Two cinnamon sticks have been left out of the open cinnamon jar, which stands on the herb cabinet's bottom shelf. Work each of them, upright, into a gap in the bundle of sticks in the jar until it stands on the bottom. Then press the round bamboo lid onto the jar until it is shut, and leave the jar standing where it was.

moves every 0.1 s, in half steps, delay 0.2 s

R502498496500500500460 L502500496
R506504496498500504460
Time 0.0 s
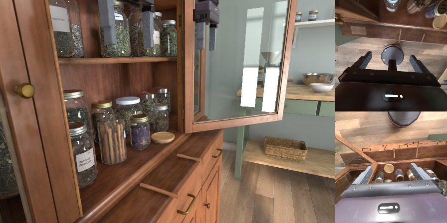C515 R535494419500600500453500412110e610424417 L484494354500600500547500588110e524421287

R510512495494500508460
R518526493487502517500e554526535
R527542488479502527460e589550551
R533556482474504536460e612586564
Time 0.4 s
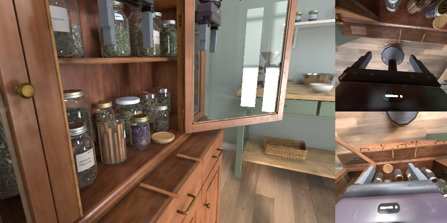C515 R536497418493600495453492412082e617427422 L484494354500600500547500588110e524421287

R533562478472506542460e620620559
R526564472474508542474e611634544 L502498498
R518562469478510537500e592640527
R512558467480510533500e575652512
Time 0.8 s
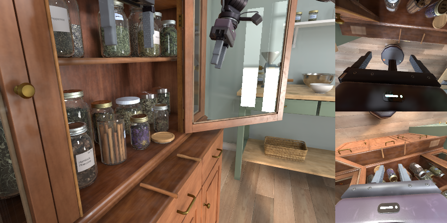C515 R543511414464591477456462419029e643451434 L485494355500600500547500588110e524422287

R504560466486510531500e554666497
R500562462490510529500e533678480
R498564460491512527500
R493576452497514522500
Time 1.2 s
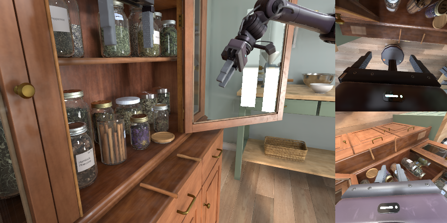C515 R544524407442576471462443427029e656488433 L484494354500600500547500588110e524422287

R485586445505514518500
R475586439513512511500
R469584442516508503500e471564478
R461584442522506495500e432606466
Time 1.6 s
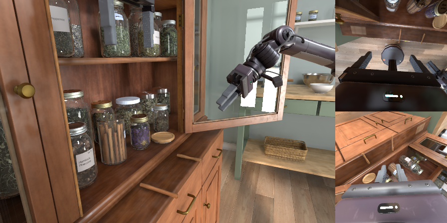C515 R540542395430568479463440429029e660510423 L484494354500600500547500588110e524422287

R452582437527502488500e404610463
R448576433531500484500e386592462
R446572433535500482500e381578455
R444570433537500480500e379564449
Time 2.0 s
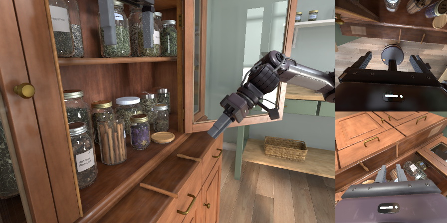C515 R530560382435575494458457420029e642531415 L484494355500600500547500588110e524422288

R442566435537500480500e379540455
R444558439535500482500e382518467
R451552447531500484500e392504470
R466536464521500487500e418502475
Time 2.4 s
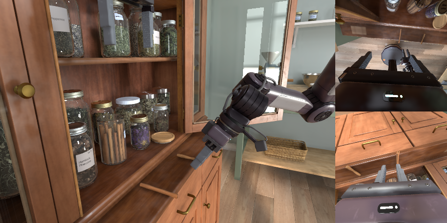C515 R516575368446583516454487412029e616541406 L484494354500600500547500588110e524422288

R481522477514500493500e447496479
R493510488506500498500e473498491
R500502496e492500496
R502498500500500500500e500500498
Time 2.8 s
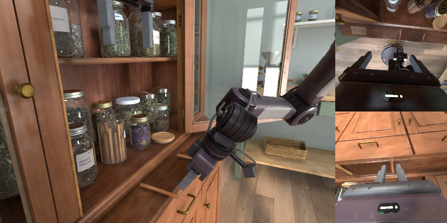C515 R511581363452584526453500412029e603541402 L484494354500600500547500588110e524422287

Re500498500
hold
hold
hold
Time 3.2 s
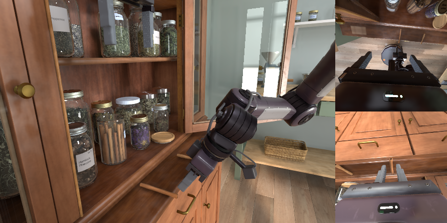C515 R511580363452584526453500412029e603541402 L484494354500600500547500588110e524422288

hold
hold
hold
R504498498
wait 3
R498504502500500500493
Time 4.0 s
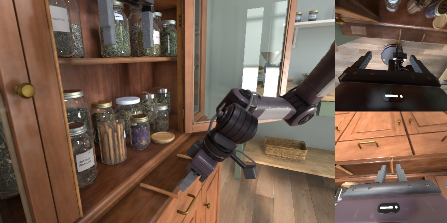C515 R511580363452584526453500412029e604541402 L484494354500600500547500588110e524422287

R494510504
R488520505
R482528507
R480532509
R480530509500502500500
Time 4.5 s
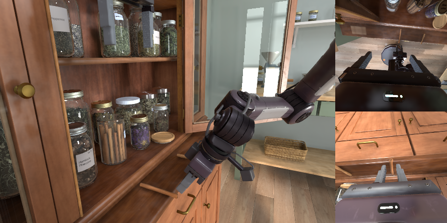C515 R509584364452584526453501412023e600538405 L484494354500600500547500588110e524422287

R486524507
R490516505
R494510502
R498506500
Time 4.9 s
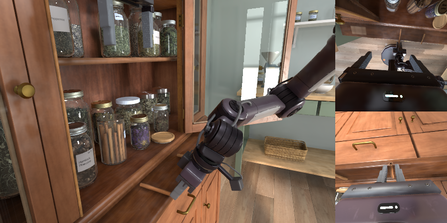C515 R505590366452584527452501412022e597535407 L484494354500600500547500588110e524422287

hold
hold
R502498500500500500487
hold
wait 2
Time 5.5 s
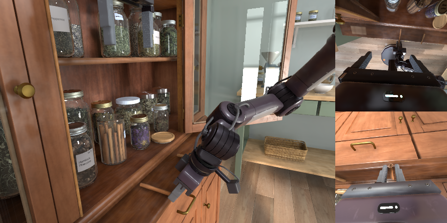C515 R504591366452584526452501412022e596534408 L484494354500600500547500588110e524422287

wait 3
R502498498500500500496
hold
hold
R502488498500498500500 L505498488
R502476498500496500500 L511496475
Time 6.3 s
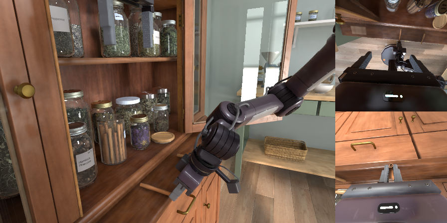C515 R504591366452584526452501412012e596534408 L484494354500600500547500588110e524422287

R502460500506490500500 L516494455
R500446502512478497500 L521492439
R492436504520460493500e491506486 L524492427
R486436509530444490500e477498489 L526492420
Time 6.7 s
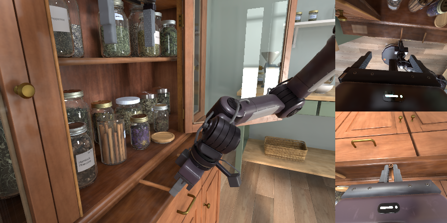C515 R504585366451583525458503409012e598536406 L486493348500600500547500588110e523420277

R481440515535434488500e470486500 L527492418
R479442517535430488500e464476508 L526490420
R479440517537426488500e459462518 L524490427
R481442517537426486500e457452526 L524492435
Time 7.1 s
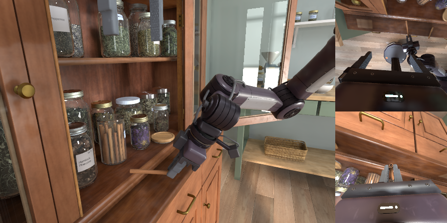C515 R500572369447582521501526403012e593534406 L491491330500600500547500588110e524419259

R481442517537426486500e454430543 L519494453
R481442517537426488500e455402561 L512496469
R479440519539426488500e457382562 L507498488
R479440523541428486500e461372550
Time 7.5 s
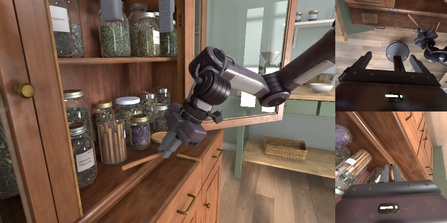C515 R496559372445582514554548431012e583519415 L495490318500600500547500588110e526420248

R477438525543430486500e466370536
R474436528545432487500e471366522
R472434528547432487500e476370509
R470432530549432489500e484372497
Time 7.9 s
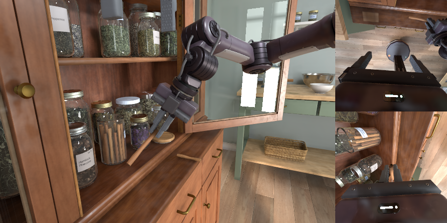C515 R490546378447584511583554487012e576490424 L495490317500600500547500588110e526419248

R468434532552436491500e487392487
R466436534554440493500e489422481
R466438534560450501500
R464440534567458510500 L502498500
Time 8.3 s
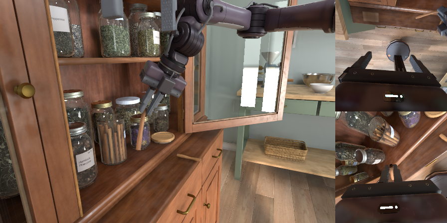C515 R483533385448583518579540547012e573467422 L495490317500600500547500588110e526420248

R466448532565466516500
R470454528559472519500
R479466521545480516500
R487478513529488510500
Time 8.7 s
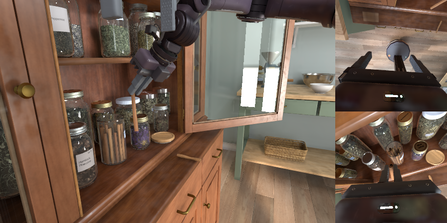C515 R475521392434566536557512581012e572459418 L495490317500600500547500588110e526420248

R494488506
R500496502504498502500
R504498500
hold
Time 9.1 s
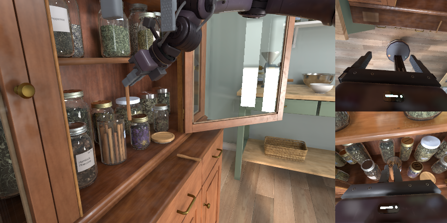C515 R472517395427554542550500586012e572458418 L495490317500600500547500588110e526420248

hold
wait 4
L506496500
hold
hold
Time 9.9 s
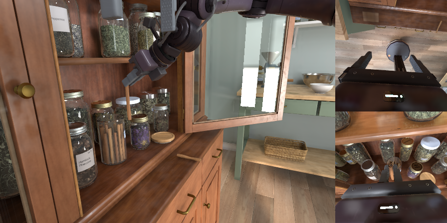C515 R472517395427554542550500587012e572458418 L495490317500600500547500588110e527419248

hold
R498498502500504502500
R492496506502510504500
R485494513506518508500
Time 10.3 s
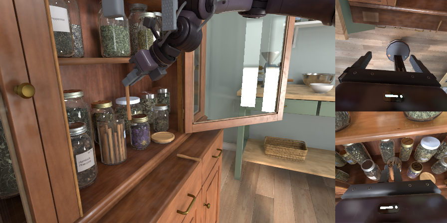C515 R472517395427554542550500586012e571458418 L496490317500600500547500588110e527419248

R477492517509524510500
R469494524507524510500
R462496530507518510500
R458500534506510508500
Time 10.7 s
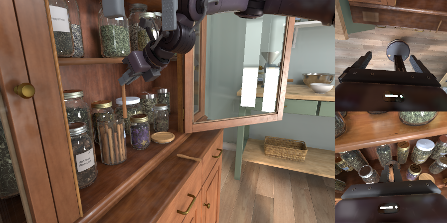C515 R467516398431548555562499578012e564460410 L496490317500600500547500588110e527419248

R460506534504506506500
R470510528500502502500
R479514521496500496500e491504490
R485522515492500492500
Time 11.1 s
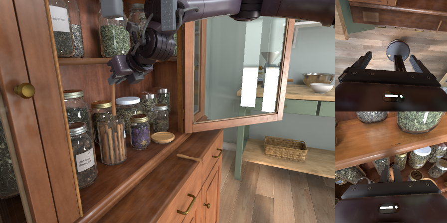C515 R457517405434543562568500573012e561462406 L495490317500600500547500588110e527419248

R491526511491500490500
R496532506494500492500
R500534504
R502534502498500500500
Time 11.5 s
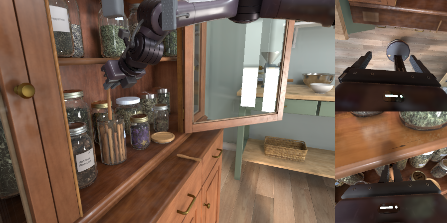C515 R454522408437550560568499573012e559464404 L496490317500600500547500588110e527419247

R504534502
R504534502
R504532504
R504528506
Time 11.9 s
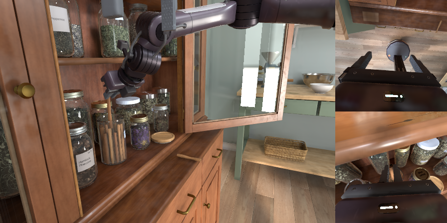C515 R454530408437551559568500573012e559468404 L496490317500600500547500588110e527419247

R506526508
R507526512498500498500
R505524514
R503524514498500498500
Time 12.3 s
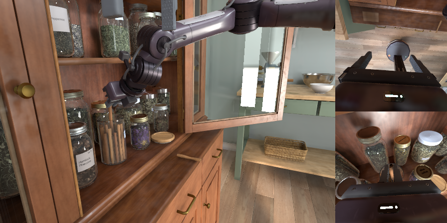C515 R454537410437551559568500573012e559471405 L495490317500600500547500588110e527419247

R505524512498500498500
R505522510498500498500
R504520508
R504514504
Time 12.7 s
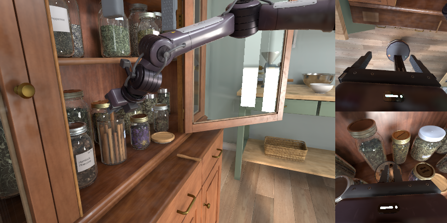C515 R454543413438553558569500573012e559474406 L496490317500600500547500588110e527419247

R504508502
hold
R504500500
hold
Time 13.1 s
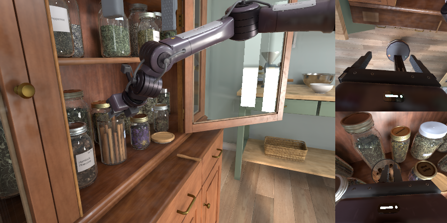C515 R454546413438554558568500573012e559475406 L496490317500600500547500588110e527419247

hold
hold
hold
R504498502
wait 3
R504496500500500500510
R504498500500500500506
hold
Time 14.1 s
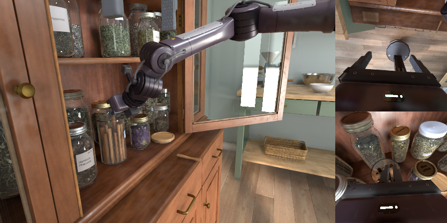C515 R454546414439554558568500573012e559475406 L496490317500600500547500588110e527419247

hold
hold
hold
hold
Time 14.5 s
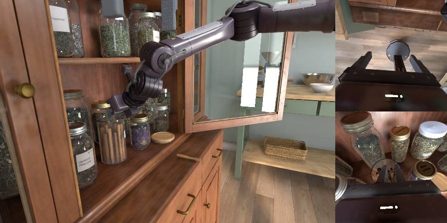C515 R454546414439554558568500573018e559475406 L496490317500600500547500588110e527419247

hold
hold
hold
hold
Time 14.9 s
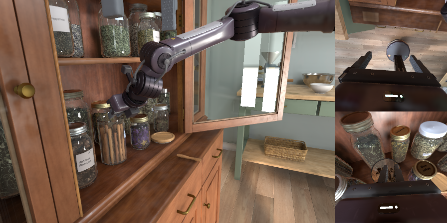C515 R454546414439554558568500573018e559475406 L496490317500600500547500588110e527419247

hold
hold
hold
hold
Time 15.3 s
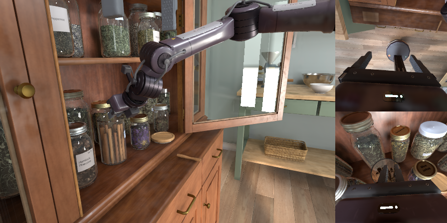C515 R454546413439554558568500573018e559475406 L496490317500600500547500588110e527419247

R510490495
R519482489498500500500
R535474480496500502500
R555468475492504504510e517480525
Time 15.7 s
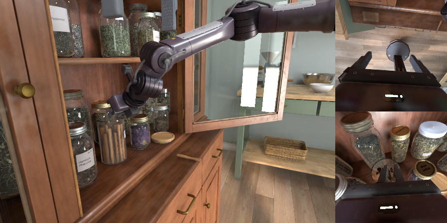C515 R455545413439554558568500573018e560474407 L495490317500600500547500588110e527419247

R577472476482508507500e530482540
R595482479475512511500
R603494486467520518500
R604504492461526520500
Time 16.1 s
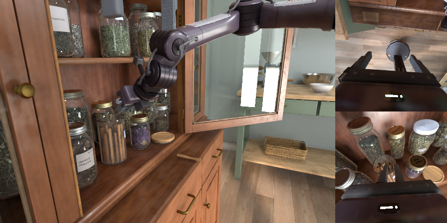C515 R469539407438557555571510570019e567470416 L496490317500600500547500588110e527419247

R596516499453536525500
R588528503448544529500e551536543
R580536505444550529500e550536535
R574540506442554529500e550538531
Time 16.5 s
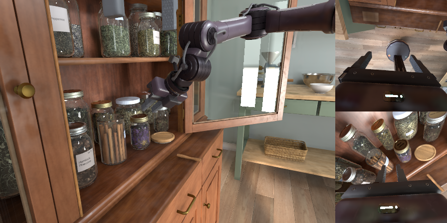C515 R490541406439562549579542545028e579476428 L496490317500600500547500588110e527419247

R572540504442554531500e558540533
R572540504442554531500e568536532
R570540506442556531500
R566540504442556531500
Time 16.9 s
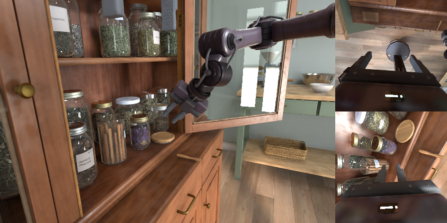C515 R506550407442569544572568488028e593484435 L496490317500600500547500588110e527419248

R560544505444556529500
R552546507445558527500
R548550507445562525500
R542552506447562523500e552518503
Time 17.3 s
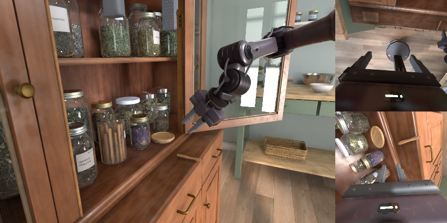C515 R520559408443573538539564434028e610491439 L496490317500600500547500588110e527419248

R540552506447562521500e548512501
R539550508447562521500e550510499
R537548508451558521500
R532542506457550518500
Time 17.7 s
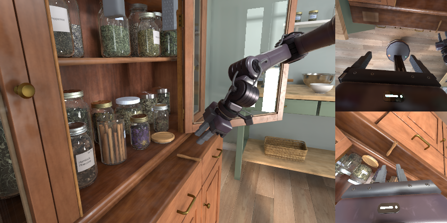C515 R529571410447578533490532406028e622494440 L496490317500600500547500588110e526419248

R524530503469536514500
R514518501480522507500
R506508500492510502500
hold
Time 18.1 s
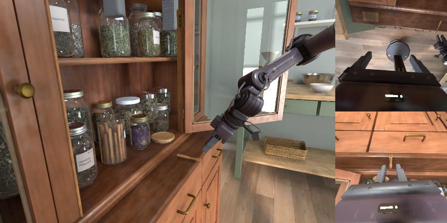C515 R535579411448581528456502410028e630495439 L496490317500600500547500588110e526419248

R502498496500500500500
hold
hold
R502500500
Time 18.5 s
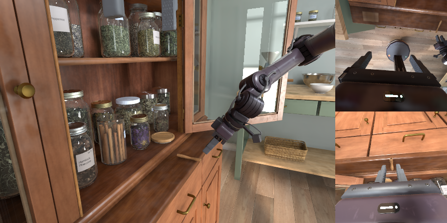C515 R535580411448581527453500412028e630496439 L496490317500600500547500588110e526419248

hold
hold
hold
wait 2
R500498496
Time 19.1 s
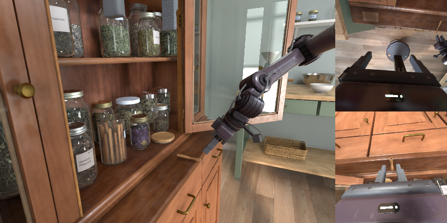C515 R535580412448581527453500412028e630496439 L496490317500600500547500588110e526419248

hold
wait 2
R498504500500500500494
R492512500
R486520505
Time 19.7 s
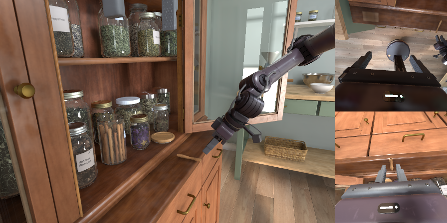C515 R535581412448581527453500412028e629496439 L496490317500600500547500588110e526419248

R480528507
R478532509
R480530509
R486524507
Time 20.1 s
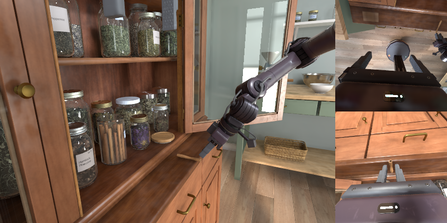C515 R530587413448581527453500412022e626499438 L496490317500600500547500588110e526419248

R490516503
R494510502
R496504500
hold
